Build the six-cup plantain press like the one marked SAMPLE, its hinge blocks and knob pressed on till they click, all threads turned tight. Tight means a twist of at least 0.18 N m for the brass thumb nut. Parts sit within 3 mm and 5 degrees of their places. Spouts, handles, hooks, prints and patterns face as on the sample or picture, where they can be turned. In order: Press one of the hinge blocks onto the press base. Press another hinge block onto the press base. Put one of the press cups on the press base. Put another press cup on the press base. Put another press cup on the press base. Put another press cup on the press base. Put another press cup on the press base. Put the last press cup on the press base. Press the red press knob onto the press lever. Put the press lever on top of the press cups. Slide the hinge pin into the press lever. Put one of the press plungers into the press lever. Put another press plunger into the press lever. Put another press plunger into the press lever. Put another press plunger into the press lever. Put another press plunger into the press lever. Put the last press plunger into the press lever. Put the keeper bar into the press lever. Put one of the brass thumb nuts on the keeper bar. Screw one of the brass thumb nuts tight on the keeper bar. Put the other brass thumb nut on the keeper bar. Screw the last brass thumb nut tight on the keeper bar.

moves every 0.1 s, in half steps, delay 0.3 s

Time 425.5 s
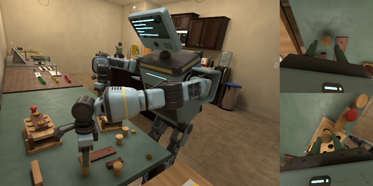C518 R448597484499600499536501593036e427539560 L461610368499600500460499592055e535543386

R500510500
R500508500
hold
R500502500
hold
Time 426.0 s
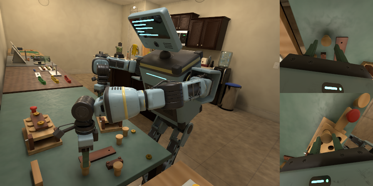C518 R448600484499600499536501593036e427540559 L461610368499600500460499592055e535543386

hold
R500514500
R500528500
R498532500
R500528500
R500522500e500504498
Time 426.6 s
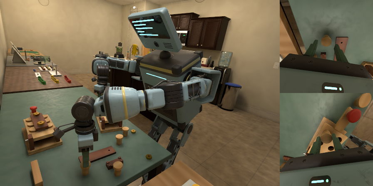C518 R448602484499600500536501593036e427541559 L461610368499600500460499592055e535543386

R500516500
R500508500
R500504500500500498510
R500500500500500500509
hold
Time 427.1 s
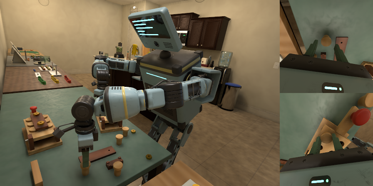C518 R448608484499600499536501593036e427543559 L461610368499600500460499592055e535543387

R500500500500500500500
R500500500
hold
hold
R500478500 L500514498
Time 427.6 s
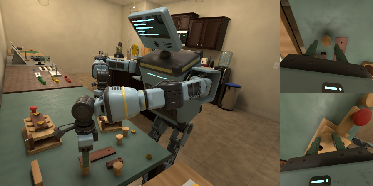C518 R448609484500600499536501593045e427543559 L461610368499600500460499592055e535543387

R500456502 L500526498
R499444506 L500530500
R499444516500504500510 L500524500500500500460
R496458542500510500500 L502516500500500500460
R494478570500514500500 L500506500500500500460
R492494590500518500500 L500500500500500500462
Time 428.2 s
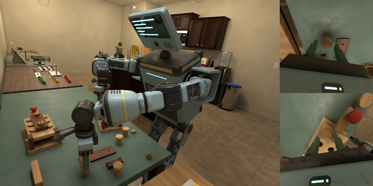C518 R448601485500600499536501593045e427540560 L461615367499600500460499592055e535546387

R491502598500518500500 L500500502
R491504600500518500500
R491508596502520498500
R493518582502518498500
R494530564500512500500
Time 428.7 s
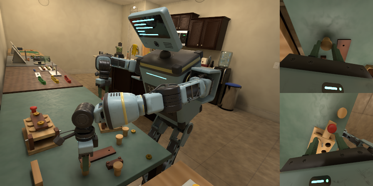C518 R446595504499600499549501587055e434541582 L461617367499600500460499592037e535547387

R497546538500508500500
R499556514
R500552502
R500540500
R500522500
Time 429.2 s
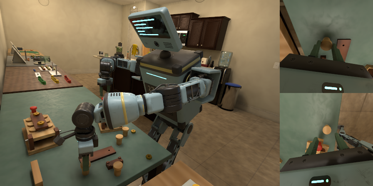C518 R444602524500600499560501580055e449545602 L461616368499600500460499592037e535547387

hold
hold
hold
L500476500
L500452502
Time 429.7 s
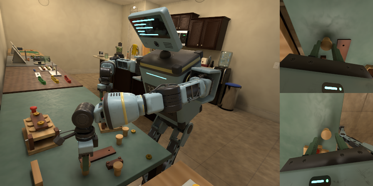C518 R444611525500600500560500580055e448546602 L461617368499600500460499592037e535547387

L501438512
L499440530
L499450560
L498462588e508458499
L499470600500498498500
